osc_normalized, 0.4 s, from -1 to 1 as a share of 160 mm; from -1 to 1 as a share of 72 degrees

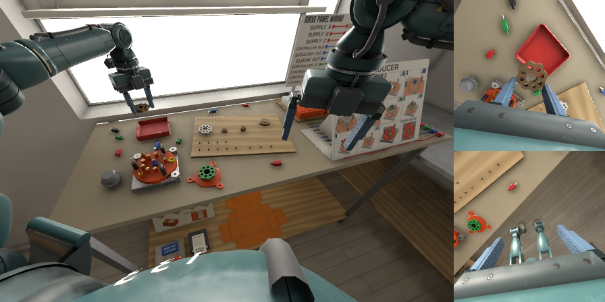R 408 -86 219, 0 0 -100, 0 -100 0, 110. L 545 448 142, -1 -1 -100, 89 -45 -1, 54. Base. Camera 109 22 427, 71 19 -68, 26 -97 0

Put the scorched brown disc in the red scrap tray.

[0.000, 0.000, 0.000, 0.000, 0.000, 0.000, -1.00, 0.158, 0.139, -0.268, -0.003, 0.000, -0.135, 0.09, 0.000, 0.000, 0.000]
